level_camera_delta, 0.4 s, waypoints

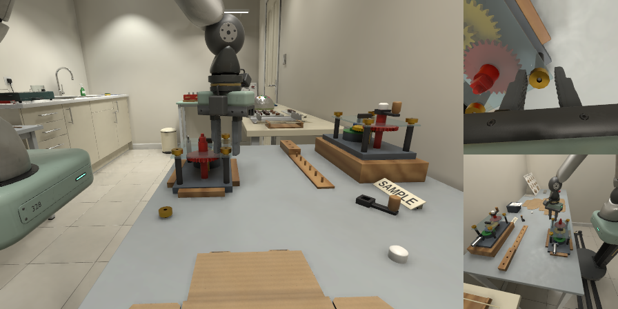R -13 132 508, 0 100 0, 91 0 -41, 34. Base. Camera 1029, 0 28 96, 100 1 0

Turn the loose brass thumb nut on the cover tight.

R499500501500390500500 B500500500
